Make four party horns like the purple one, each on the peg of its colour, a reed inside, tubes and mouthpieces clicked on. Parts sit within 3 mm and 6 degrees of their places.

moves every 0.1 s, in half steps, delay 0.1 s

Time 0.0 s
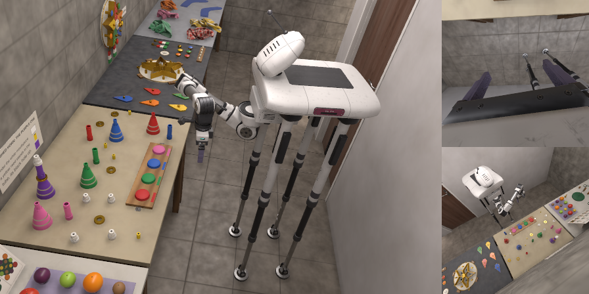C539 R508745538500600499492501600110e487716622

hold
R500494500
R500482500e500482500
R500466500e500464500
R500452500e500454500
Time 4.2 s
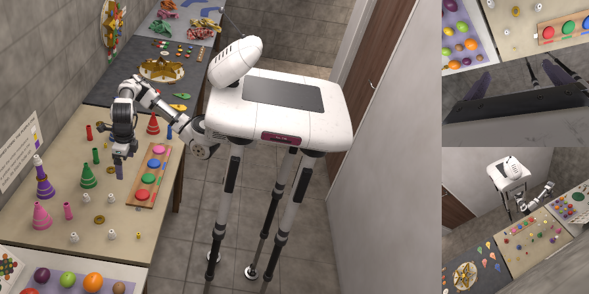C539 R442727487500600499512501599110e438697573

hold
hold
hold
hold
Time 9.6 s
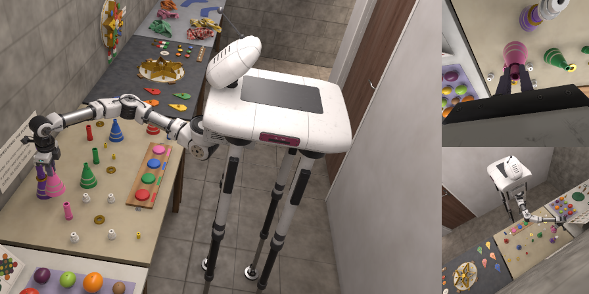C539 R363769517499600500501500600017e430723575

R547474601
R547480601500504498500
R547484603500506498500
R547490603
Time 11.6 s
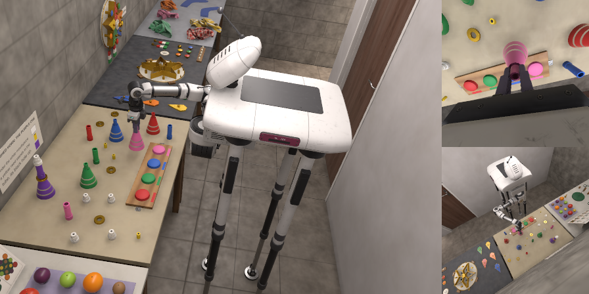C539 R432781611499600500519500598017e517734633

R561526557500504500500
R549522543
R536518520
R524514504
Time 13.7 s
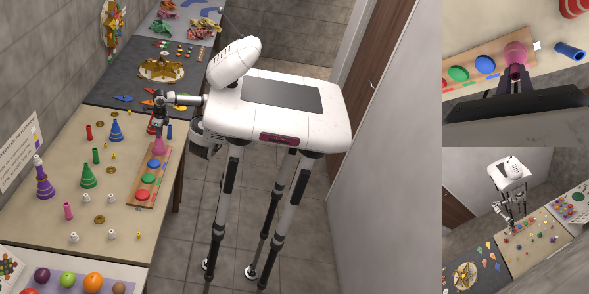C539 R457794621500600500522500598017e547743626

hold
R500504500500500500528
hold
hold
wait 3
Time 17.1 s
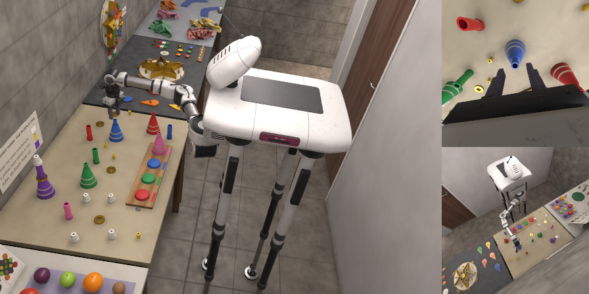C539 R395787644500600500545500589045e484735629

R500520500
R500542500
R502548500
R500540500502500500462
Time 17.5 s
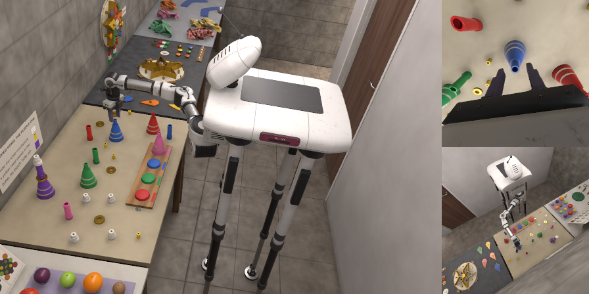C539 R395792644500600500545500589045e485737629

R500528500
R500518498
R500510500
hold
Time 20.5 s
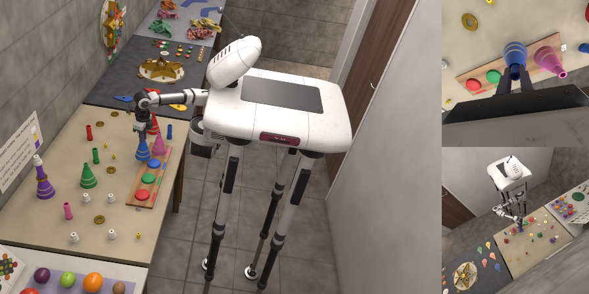C539 R440786598499600501528499596017e524738632

R510508496
hold
hold
hold
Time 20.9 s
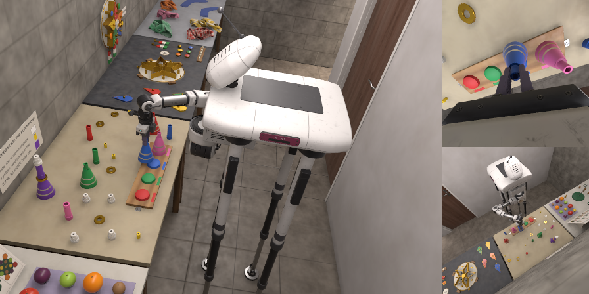C539 R443788597499600501528499596017e526738632

hold
R516502496
R532504490
R540506489
R538506491498500498500
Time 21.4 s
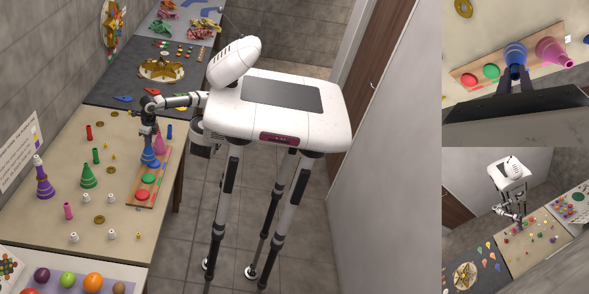C539 R447788596499600501528499596017e529739631

R532510492
R524512492
R512516496
R504522500
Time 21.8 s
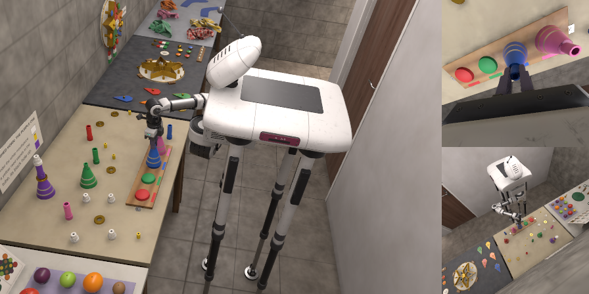C539 R453790594500600500528500596017e536740630

R500522500
R500516500
hold
R500504500
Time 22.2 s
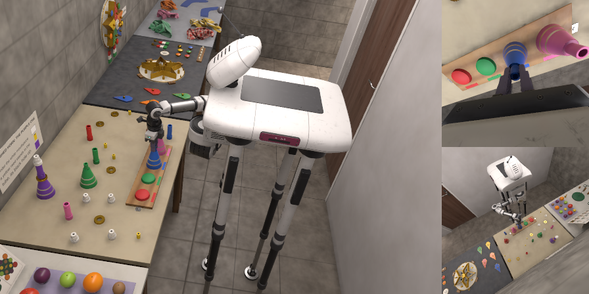C539 R454794594500600500528500596017e537742630

hold
hold
R500504500500500500528
hold
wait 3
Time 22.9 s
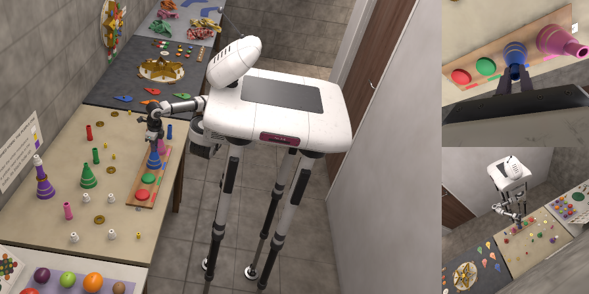C539 R454794594500600501528499596023e537742630

hold
hold
hold
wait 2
R500476500500500500519
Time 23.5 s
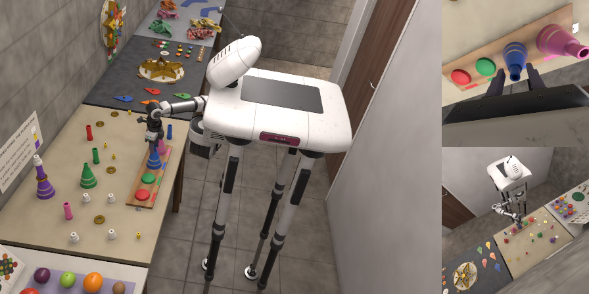C539 R454795594500600501528499596045e537742630

R498452500
R490450498
R476464494
R452488487
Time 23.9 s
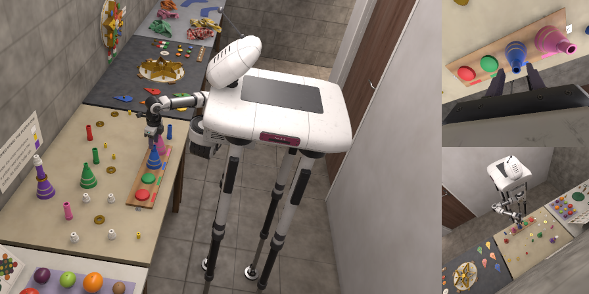C539 R452786593500600501528499596051e535738630

R430508481500498500500
R422526477
R422538477500498500500
R420548477
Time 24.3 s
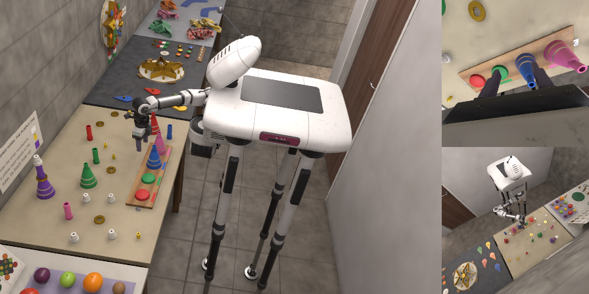C539 R440787590500600501527499596064e519737633

R416554475500498502500e408532495
R414558475e408536489
R414560475
R416558477500498502500
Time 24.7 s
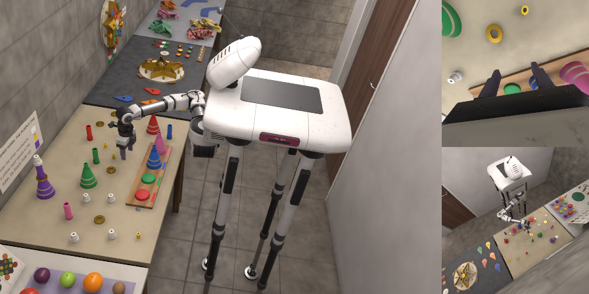C539 R422799585500600500526500597064e499742632

R422554479
R438548483
R456540487
R476532494
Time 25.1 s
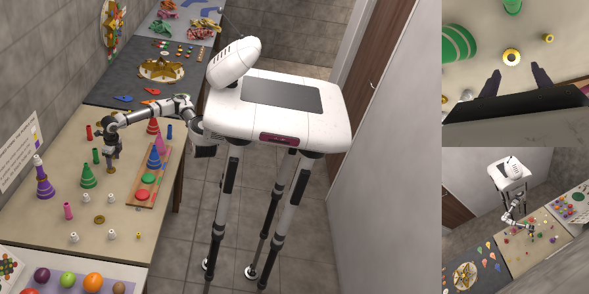C539 R406810580500600500525500597064e483748628

R492524498500498500500
R500514500
hold
hold
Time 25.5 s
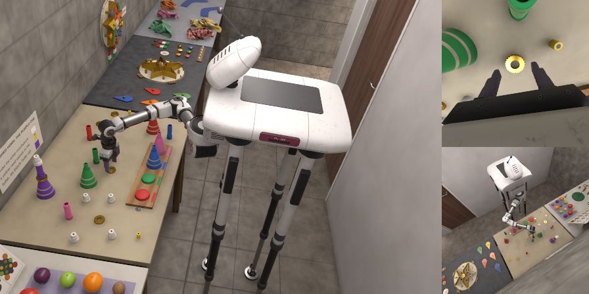C539 R403816579500600500524500597064e480750626

hold
R498514500
R498526500
R500528500
R500524500500500500460
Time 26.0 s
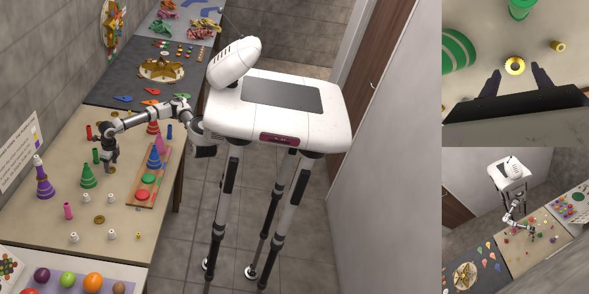C539 R403818579500600500524500597064e480751626

R500518500500500502460
R500512500500500500460
Re500510498
R500502500500500500460
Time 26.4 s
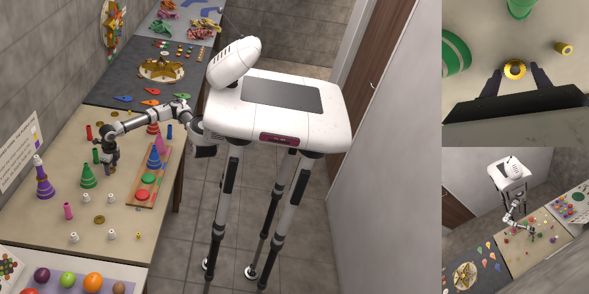C539 R403822579500600500524500597055e480753626

R500500500500500500467
R500500500502500500490
R500500500502500500490
R500500500500500500490
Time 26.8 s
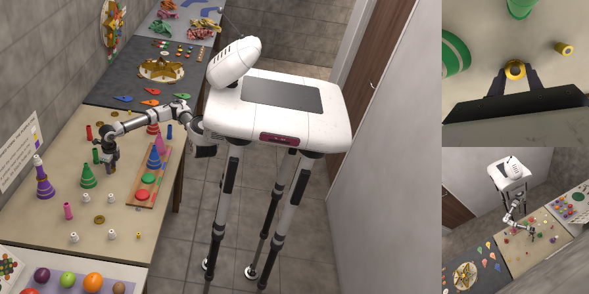C539 R403823579500600501524499597040e480754625

hold
hold
hold
hold
R500480500
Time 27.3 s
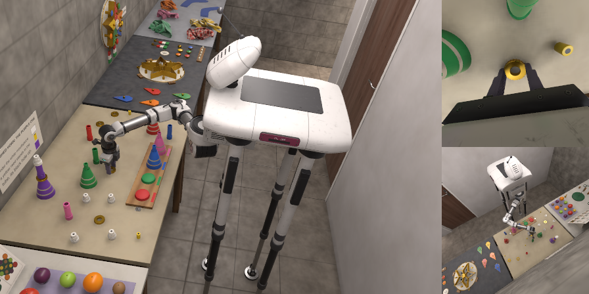C539 R403823579500600501524499597040e480754625

R506458502500500502500
R526444510
R548442521500498500500
R564438527
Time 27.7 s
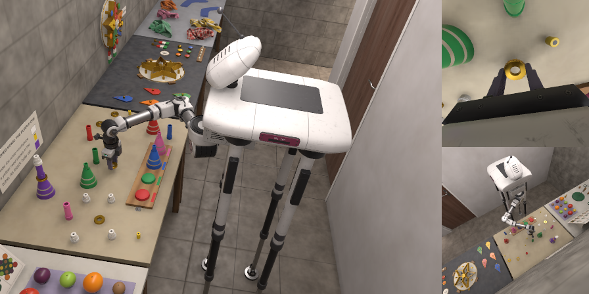C539 R406814581499600501524499597040e483750627

R574436529500498498500e578472523
R578436529500496498500
R578436529
R578436529500498498500
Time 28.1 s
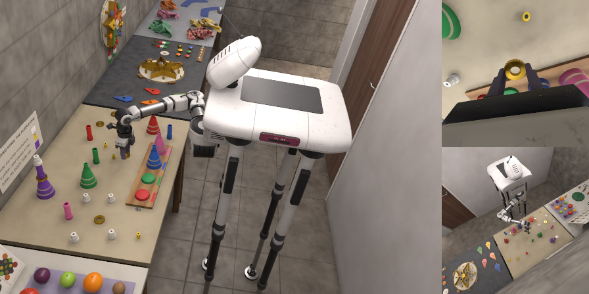C539 R422800587499600501522499598040e499744632

R578436531500498498500
R572440529500496498500
R566448525
R554462519
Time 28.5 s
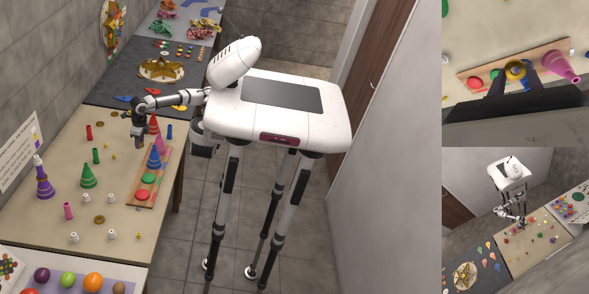C539 R438787593499600501520499598040e517736633

R542476513500498500500
R530494504
R522506500
hold
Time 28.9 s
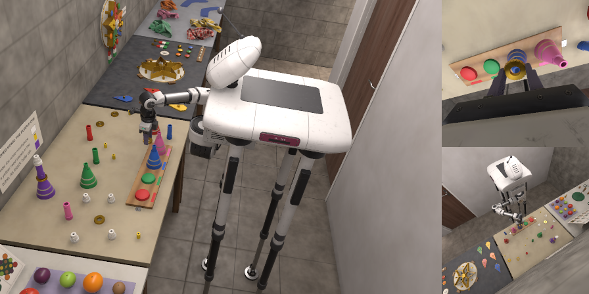C539 R446783595499600501519499598040e529734631

hold
R500500500
hold
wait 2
R514506496
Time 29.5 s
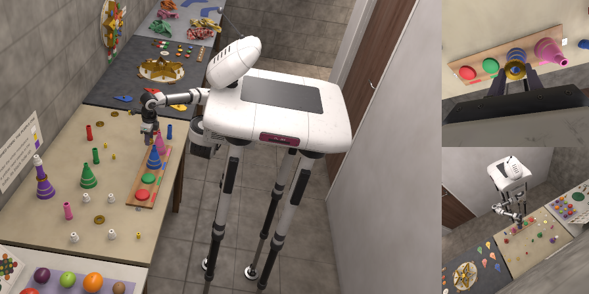C539 R447783595499600501519499598040e530735631

R530510492
R532510492
R526508496
R516512498
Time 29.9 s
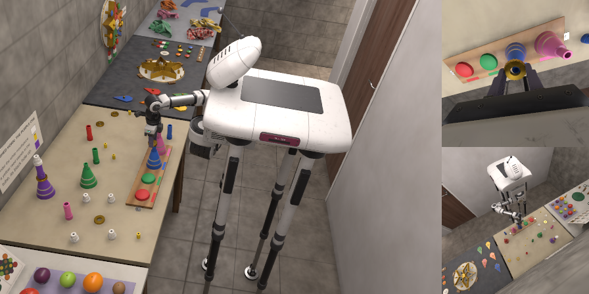C539 R453785594499600501519499598040e535736630

R506514498
R502514498
R500512500
hold
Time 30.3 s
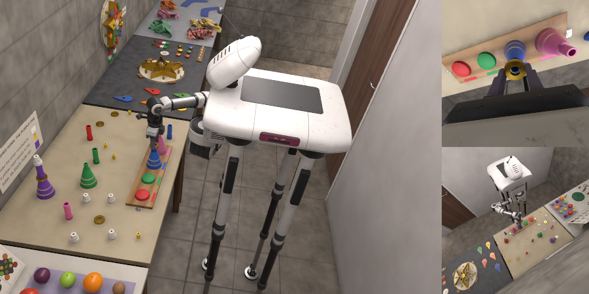C539 R454788594499600501519499598040e537737630

hold
hold
R500512500
R500524500
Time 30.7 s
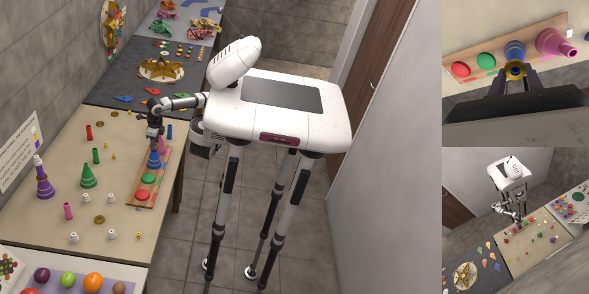C539 R454789594499600501519499598040e537738630

R500526500
R500522500500500500514e502520500
R500518500
R500512500500500500520
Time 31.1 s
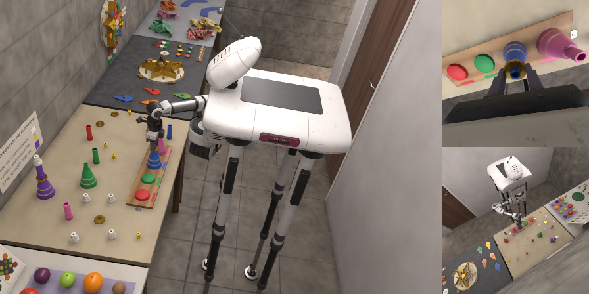C539 R454794594499600501519499598040e537741630

hold
hold
hold
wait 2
R500482500
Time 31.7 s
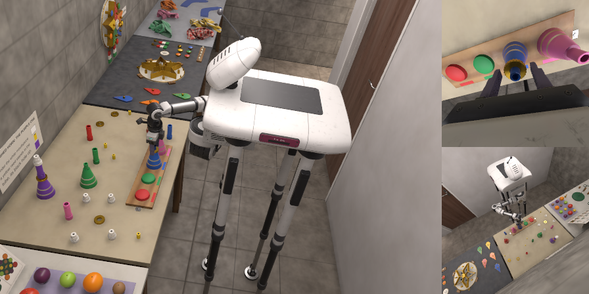C539 R454795594499600501519499598060e537742629

R500462500
R500450500
R500450500
R500460500
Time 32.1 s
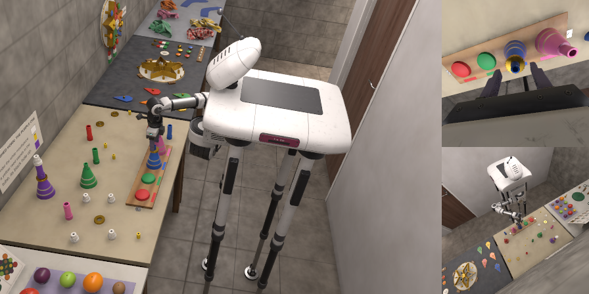C539 R454787594499600501519499598060e537738630

R500472500
R500486500
hold
R500500500
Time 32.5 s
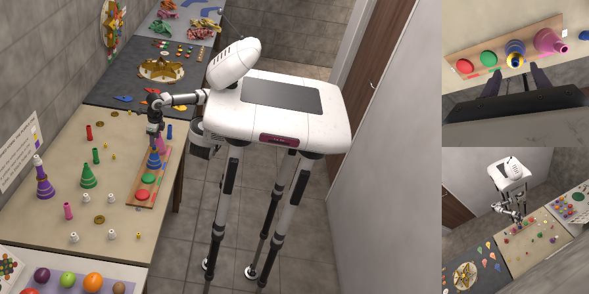C539 R454782594499600501519499598060e537735630

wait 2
B500497500
B500492500
B500485501
B500480501
B500475501
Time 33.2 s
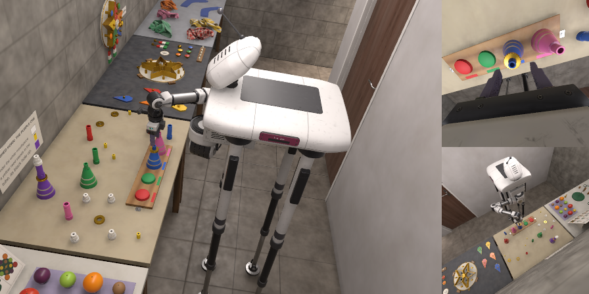C539 R454782596499600501519499598060e537735633

B500470501
B499466502
B499463502
B500460502
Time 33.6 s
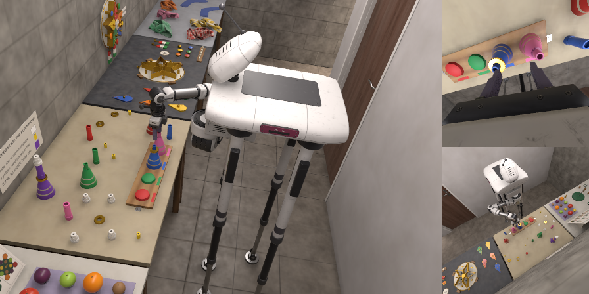C539 R456782608499600501518499598060e538735645

B500458502
B500458502
B500458502
B500459502
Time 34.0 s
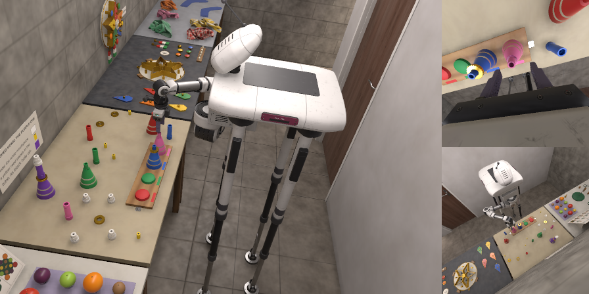C539 R457782623499600501518499598060e540735662

B500460502
B500462502
B500465502
B500470502
